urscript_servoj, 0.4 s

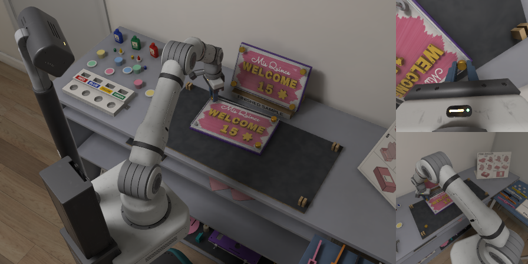R joints -30 56 77 0 48 46, 625 323 51, 0 0 -100, 29 96 0, 22. Torso joints 533. Base. Camera -318 -828 1487, 40 54 -74, 77 -63 -5
servoj([-0.5182, 0.9741, 1.3374, 0.0028, 0.8299, 0.8109])
rq_move(204)
set_torso([0.533])
set_base([0.000, 0.000, 0.0000])

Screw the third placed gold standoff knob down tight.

servoj([-0.5182, 0.9727, 1.3386, 0.0021, 0.8283, 1.7771])
rq_move(254)
set_base([0.000, 0.000, 0.0001])
